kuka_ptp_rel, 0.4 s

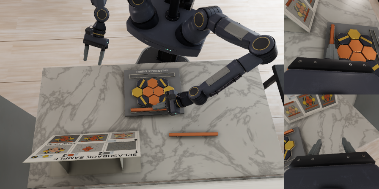R joints 41 13 39 133 39 -19 115, 479 -238 135, 76 7 -64, 9 -100 0, 67. L joints 45 51 47 100 -8 24 104, 549 133 53, 36 -70 -62, -89 -45 0, 0. Torso joints 537. Base. Camera 897 208 1091, -34 -15 -93, -41 91 1

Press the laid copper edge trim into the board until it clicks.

L: PTP_REL {A1 0.01, A2 0.79, A3 -0.37, A4 -0.03, A5 -0.22, A6 -0.54, A7 -0.46}
